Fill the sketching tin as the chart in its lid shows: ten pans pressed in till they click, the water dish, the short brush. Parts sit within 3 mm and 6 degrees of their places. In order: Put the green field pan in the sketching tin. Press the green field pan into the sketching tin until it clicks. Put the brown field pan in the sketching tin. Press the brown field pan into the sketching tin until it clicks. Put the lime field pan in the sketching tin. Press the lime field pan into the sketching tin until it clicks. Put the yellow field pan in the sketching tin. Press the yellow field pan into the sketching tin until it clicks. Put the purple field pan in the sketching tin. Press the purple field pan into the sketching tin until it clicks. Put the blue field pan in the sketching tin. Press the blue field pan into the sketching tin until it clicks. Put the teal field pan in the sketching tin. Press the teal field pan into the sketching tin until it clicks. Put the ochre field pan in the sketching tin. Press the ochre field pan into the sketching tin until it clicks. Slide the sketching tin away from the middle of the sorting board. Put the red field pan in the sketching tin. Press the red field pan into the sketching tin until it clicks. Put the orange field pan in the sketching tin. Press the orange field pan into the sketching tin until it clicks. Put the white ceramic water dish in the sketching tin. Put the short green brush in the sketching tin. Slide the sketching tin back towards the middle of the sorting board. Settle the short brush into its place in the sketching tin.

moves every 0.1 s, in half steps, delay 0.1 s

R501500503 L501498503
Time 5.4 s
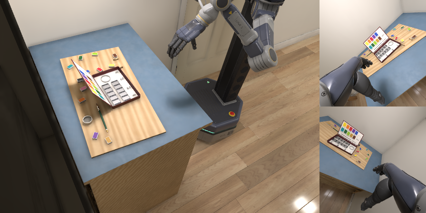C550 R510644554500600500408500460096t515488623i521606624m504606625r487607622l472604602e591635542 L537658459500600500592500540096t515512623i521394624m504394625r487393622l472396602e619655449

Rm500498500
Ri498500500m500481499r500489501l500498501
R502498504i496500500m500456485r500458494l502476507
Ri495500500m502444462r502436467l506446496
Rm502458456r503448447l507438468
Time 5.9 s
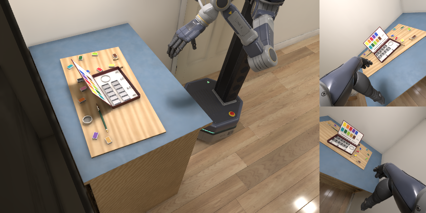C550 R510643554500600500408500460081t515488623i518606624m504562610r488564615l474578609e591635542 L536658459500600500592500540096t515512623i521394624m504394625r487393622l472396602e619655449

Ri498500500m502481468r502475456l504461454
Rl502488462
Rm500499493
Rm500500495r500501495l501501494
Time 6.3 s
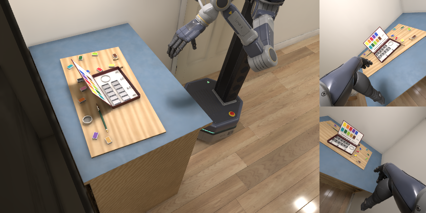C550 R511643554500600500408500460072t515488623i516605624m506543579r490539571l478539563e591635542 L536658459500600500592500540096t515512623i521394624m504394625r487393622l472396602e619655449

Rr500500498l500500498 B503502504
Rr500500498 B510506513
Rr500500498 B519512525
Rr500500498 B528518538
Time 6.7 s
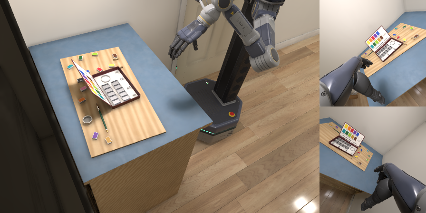C550 R510643549500600500409500458072t515488623i516605624m506544574r490539568l478539560e590635540 L538658455500600500591500542096t515512623i521394624m504394625r487393622l472396602e620655447

Rr500501499 B536524549
Rr500501499 B542529558
B547533565
B550536570
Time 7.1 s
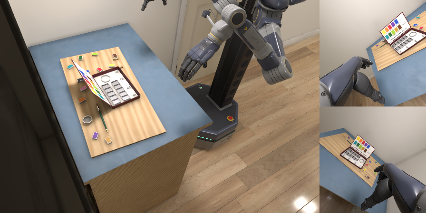C550 R505644512500600500417500444072t515488623i516605624m506544574r490540566l478539560e586635519 L548658424500600500583500556096t515512623i521394624m504394625r487393622l472396602e629655431

B552538573
B553538574
B551536572
B548534567
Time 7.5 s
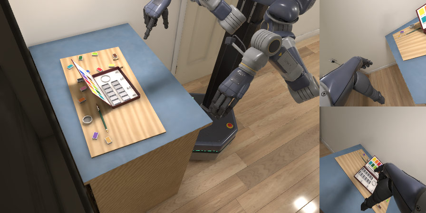C550 R509644460500600500432500427072t515488623i516605624m506544574r490540566l478539560e587635486 L571658383500600500568500573096t515512623i521394624m504394625r487393622l472396602e648655410

B544531561
B538526553
B530520542
B522515531
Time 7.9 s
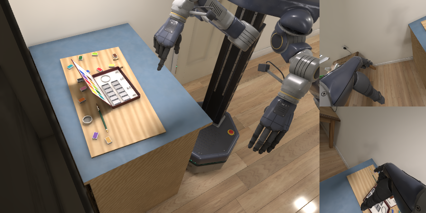C550 R521644421500600501446500416072t515488623i516605624m506544574r490540566l478539560e593635458 L595659356500600501554500584096t515512623i521394624m504394625r487393622l472396602e668655395

B514509518
hold
hold
hold
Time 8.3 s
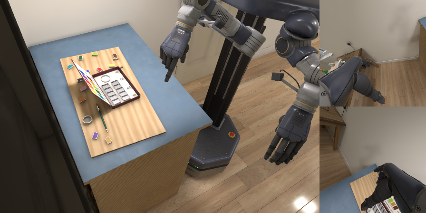C550 R525644411500600501450500414072t515488623i516605624m506544574r490540566l478539560e597635449 L602658350500600500550500586096t515512623i521394624m504394625r487393622l472396602e674655391

hold
hold
hold
hold
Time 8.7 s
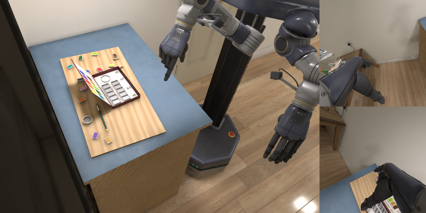C550 R525644412500600500450500414072t515488623i516605624m506544574r490540566l478539560e596635450 L602658350500600500550500586096t515512623i521394624m504394625r487393622l472396602e674655391

hold
hold
E489501
E464505
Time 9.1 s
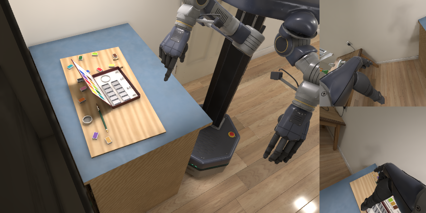C550 R525643412500600500450500414072t515488623i516605624m506544574r490540566l478539560e596635449 L602658351500600500550500586096t515512623i521394624m504394625r487393622l472396602e674655391

E431509
E399514
L499498503 E375517
E364518
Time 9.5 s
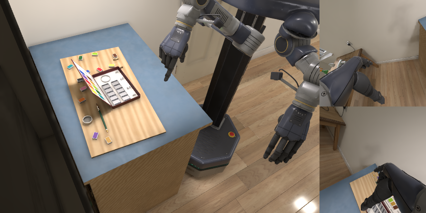C550 R525643412500600500450500414072t515488623i516605624m506544574r490540566l478539560e596635449 L602658350500600500550500586096t515512623i521394624m504394625r487393622l472396602e674655391

E368518
E386515
E417511
E452506
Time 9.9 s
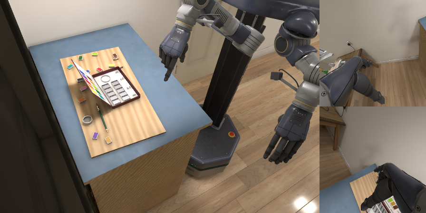C550 R525643412500600500450500414072t515488623i516605624m506544574r490540566l478539560e596635449 L602658350500600500550500586096t515512623i521394624m504394625r487393622l472396602e674655391

hold
hold
hold
hold
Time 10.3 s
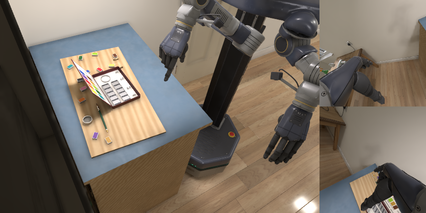C550 R525643412500600500450500414072t515488623i516605624m506544574r490540566l478539560e596635449 L602658350500600500550500586096t515512623i521394624m504394625r487393622l472396602e674655391

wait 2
R484504515t500505501i499495501
R464510531t500512501i499489501
R442522544500496500500i500488501
R430534553501494502500t500513500i500487500e458492476
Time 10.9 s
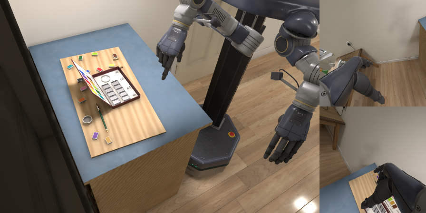C550 R521645414500600500450500414064t515493624i515600625m506544574r490540566l478539560e594635448 L602658350500600500550500586096t515512623i521394624m504394625r487393622l472396602e674655391

R425542558501490504500t500513500i500487500
R423544558503488505500t500514500i500487500
R421546557503486505500t500514500i500488500
R420546559503484505500t500510500i501490500m500500499r500500499l501500499e418492473
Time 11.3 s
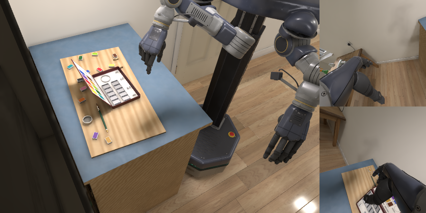C550 R505653426497600502456500410039t515509624i515583625m506544574r490540566l478539560e583633442 L602658350500600500550500586096t515512623i521394624m504394625r487393622l472396602e674655391

R422546560503484507500t500501500i500498500m501500500r501500500l501500500e417492478
R422546560501486506500t500502500i500499500r500500501
R422546560501486506500t501511498i501487498m500500499r500500499l500500499
R420544559503484507500t500502500i500499500m499500500r499500500l499500500e399504495
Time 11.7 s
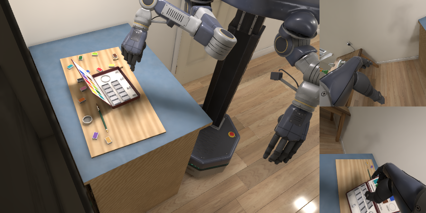C550 R487664438493600503466500406028t515516624i515576625m507544574r490540566l479539559e563632437 L602658350500600500550500586096t515512623i521394624m504394625r487393622l472396602e674655391

R420544561503484507500t500509499i500492499m500500499r500500499l500500499e403482504
R422542562501484506500t499495501i499507501m500500501r500500501l500500501e401482512
R423540564500486508500e397504519
R423542564502486509500e397518527
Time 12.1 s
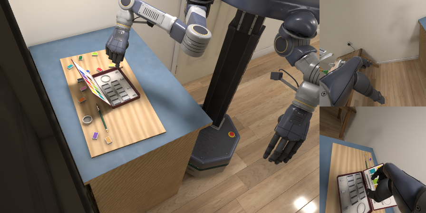C550 R470674451488599503478500402017t515524624i515569625m506544573r490540565l479539559e541630438 L602658350500600500550500586096t515512623i521394624m504394625r487393622l472396602e674655391

R423540566503484507500e400520534
R425536567501484506500e402518543
R424534568499486506500
R424532570500486508500
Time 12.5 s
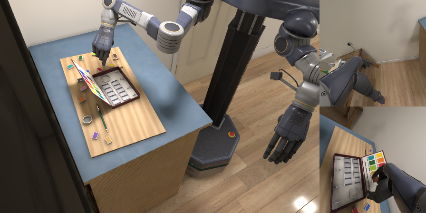C550 R452683465483599502490500401026t515519624i515575625m506544574r490540566l478539560e518634445 L602658350500600500550500586096t515512623i521394624m504394625r487393622l472396602e674655391

R427530573500486508500e415520566
R427528573501486506500e419516571
R427526573500486508500e428514578
R429528574500486508500
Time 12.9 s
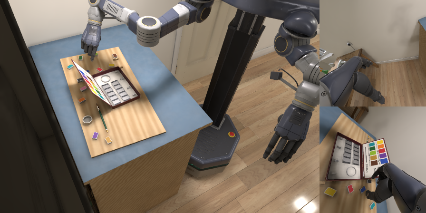C550 R435690481479598500501500400026t515519624i515575625m506544574r490540566l478539560e499639460 L602658350500600500550500586096t515512623i521394624m504394625r487393622l472396602e674655391

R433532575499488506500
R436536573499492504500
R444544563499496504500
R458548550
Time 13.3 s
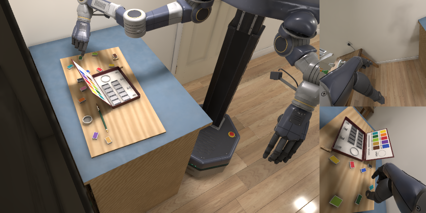C550 R420697497475597498510500401026t515519624i515575625m506544574r490540566l478539560e485643480 L602658351500600500550500586096t515512623i521394624m504394625r487393622l472396602e674655391

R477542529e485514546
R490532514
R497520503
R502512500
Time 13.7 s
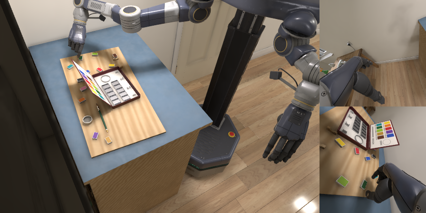C550 R413707504475597497511500401026t515519624i515575625m506544574r490540566l478539560e481647492 L601658351500600500550500586096t515512623i521394624m504394625r487393622l472396602e674655391

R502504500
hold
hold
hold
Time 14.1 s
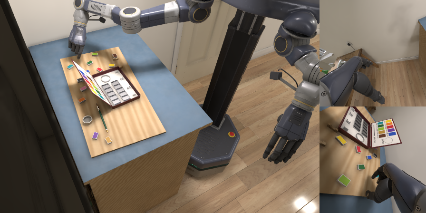C550 R413709504474597497510500401026t515519624i515575625m506544574r490540566l478539560e481648492 L602658351500600500550500586096t515512623i521394624m504394625r487393622l472396602e674655391

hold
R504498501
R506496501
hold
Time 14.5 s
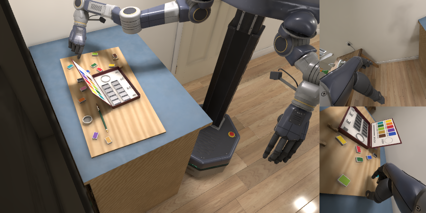C550 R413708504474597497510500401026t515519624i515575625m506544574r490540566l478539560e482648492 L602658351500600500550500586096t515512623i521394624m504394625r487393622l472396602e674655391

hold
hold
R507480497500504500500
R514462493500510500500
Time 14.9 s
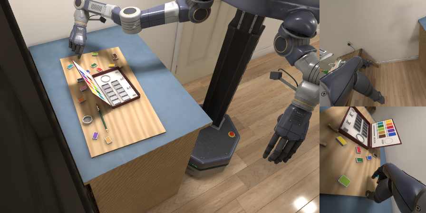C550 R413707504474597497509500400026t515519624i515575625m506544574r490540566l478539560e482647490 L601658351500600500550500586096t515512623i521394624m504394625r487393622l472396602e674655391

R524456485500518500500
R531458481500526500500
R538458480500532500500
R540458481500534500500e538476427
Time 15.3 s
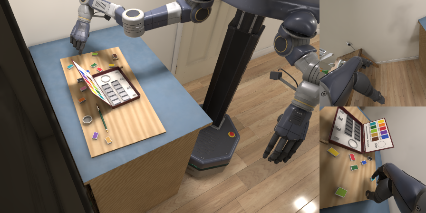C550 R418699501474597501494500400026t515519624i515575625m506544574r490540566l478539560e485644481 L602658351500600500550500586096t515512623i521394624m504394625r487393622l472396602e674655391

R538462478500534498500e541474432
R537466474500534498500e545478432
R539482472500534500500e551488434
R539502472500534500500e553500439
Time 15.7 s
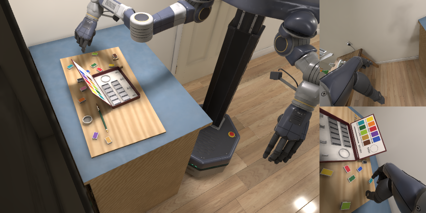C550 R428691495475597509465500406026t515519624i515575625m506544574r490540566l478539560e497639462 L602658351500600500550500586096t515512623i521394624m504394625r487393622l472396602e674655391

R529526480500534498500e549512450
R517546488500532498500e542522461
R510554494500528500500
R505550497500524500500
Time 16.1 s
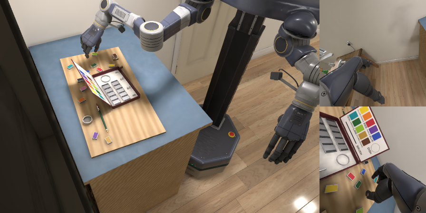C550 R432698492479597514445500416026t515519624i515575625m506544574r490540566l478539560e504641454 L602658350500600500550500586096t515512623i521394624m504394625r487393622l472396602e674655391

R504542499502514500500 L501500502
R502530500502506500500
R502520500
R502514500
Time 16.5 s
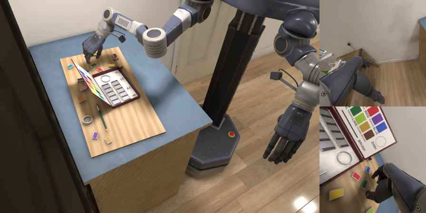C550 R433707491480597517437501422026t515519624i515575625m506544574r490540566l478539560e508647452 L602658350500600500550500586096t515512623i521394624m504394625r487393622l472396602e674655391

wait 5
R500500502
hold
hold
hold
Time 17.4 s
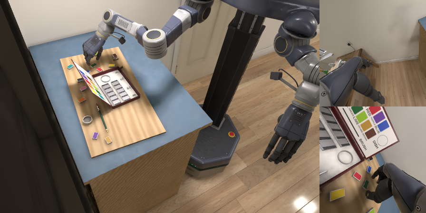C550 R433708491480597517438501422026t515519624i515575625m506544574r490540566l478539560e508648452 L602658350500600500550500586096t515512623i521394624m504394625r487393622l472396602e674655391

R501508502e500498500
R501518504
R501522504
R501522502
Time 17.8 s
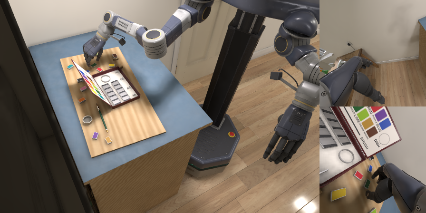C550 R433711492480597517437501422026t515519624i515575625m506544574r490540566l478539560e508648452 L602658350500600500550500586096t515512623i521394624m504394625r487393622l472396602e674655391

R500516500
R500510500
R501504502
hold
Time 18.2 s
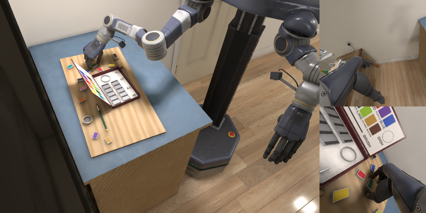C550 R433714491480597517438500422025t515519624i515575625m506544574r490540566l478539560e508650453 L602658350500600500550500586096t515512623i521394624m504394625r487393622l472396602e674655391

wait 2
Rt500506500i500495500
hold
Rt500506500
Rt500505500i500494500
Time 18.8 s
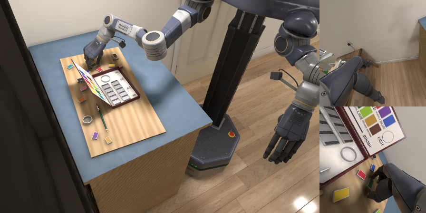C550 R433714491480597516438500422022t515522624i515574626m506544574r490540566l478539560e508651453 L602658350500600500550500586096t515512623i521394624m504394625r487393622l472396602e674655391

Rt500504500i500494500
Rt500504500i500494500
Rt501504500i501492500
Rt500505500i501492500
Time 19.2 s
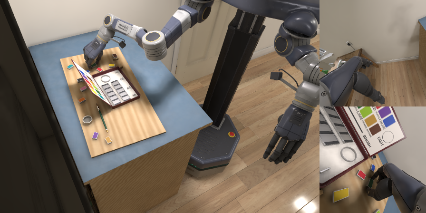C550 R433714491480597516438500422015t515527625i514571626m506543574r490540566l478539560e508651453 L602658350500600500550500586096t515512623i521394624m504394625r487393622l472396602e674655391

R501502502500502500500t500503499i501493498
Rt501510497i502486496m500500498r500500498l501500498
Rt502518494i504479493m500500497r500500497
Rt502521493i503479493l501500497
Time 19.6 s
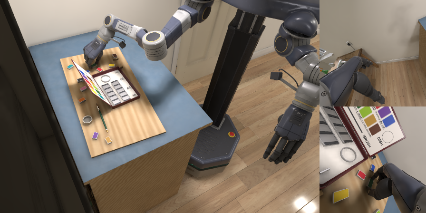C550 R433714491479597516437500422013t515528625i515569626m506544574r490540566l479539559e508651452 L602658350500600500550500586096t515512623i521394624m504394625r487393622l472396602e674655391

R501494502m500500497r500500497l501500497
R502480500m500500497r500500497
R511468486t502517495i503483495m500500497r500500497l500500498e513480487
R533464465500502500500t501510497i502489497m500500497r500500497l500500498e541470466
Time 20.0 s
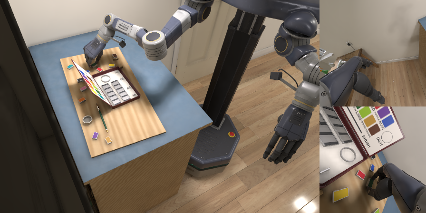C550 R433712491480597516437500422012t515529624i515568625m506544570r490540562l479539556e508650452 L602658351500600500550500586096t515512623i521394624m504394625r487393622l472396602e674655391

R550464446500508500500t501509498i502491498m500500497l500500498e571472451
R559466434500514500500m500500497r500501497l500501498e592478448
R563470426500516500500t501512497i501489498m500500497l500501498e608474450
R563476424500518500500t501514496i501487497m500500497r500501498e616478460
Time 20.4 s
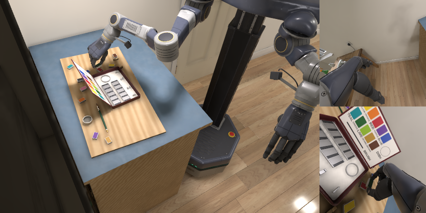C550 R442705480480597517433500426013t515528624i515568625m507544566r490540559l479539553e522644443 L602658350500600500550500586096t515512623i521394624m504394625r487393622l472396602e674655391

R563486424500518500500t502516496i502484496m500501498r500501498l500501499e618480470
R565496425500518500500t502518495i503482495l500501499e620482481
R567504425500518498500t502519494i503480494m500501499r499501499e619490491
R569508426500516500500t502520494i503479494r499501499l500501499e614484504
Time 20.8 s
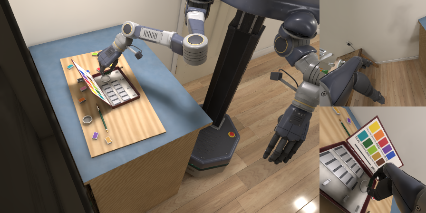C550 R456702463483597520423500436013t515529624i515568626m507544563r490541557l478541552e548639436 L602659350500600500550500586096t515512623i521394624m504394625r487393622l472396602e674655391

R565514435500514500500r499502499
R554516445500510500500
R540516460
R526514475500502498500t502517495i503483495
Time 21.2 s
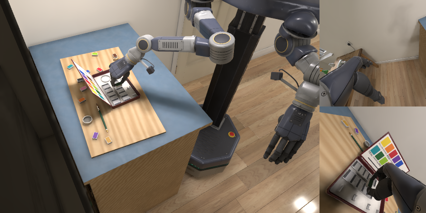C550 R470704448485596522417500444013t515529624i515568626m507545563r490543556l478542551e571637438 L602658350500600500550500586096t515512623i521394624m504394625r487393622l472396602e674655391

R515510487t502515496i502485496
R508510494t501509498i501491498
R502508499
hold
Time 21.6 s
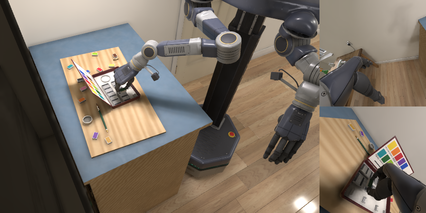C550 R475707444486596522416500445014t515528624i515568626m507545563r489543556l478542551e576637439 L602658350500600500550500586096t515512623i521394624m504394625r487393622l472396602e674655391

R500500502
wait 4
R499500504
hold
hold
R499506504
R497514505498502501500e492504498
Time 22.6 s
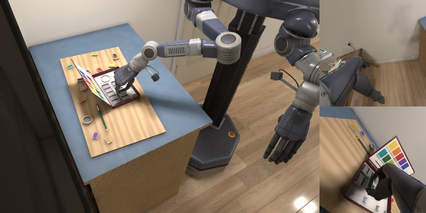C550 R475707444486597522416500445014t515528625i515568626m507545563r489543556l478542551e576638439 L602658350500600500550500586096t515512623i521394624m504394625r487393622l472396602e674655391

R497516503e492508498
R500514502500500500500
R501510502
R501508502
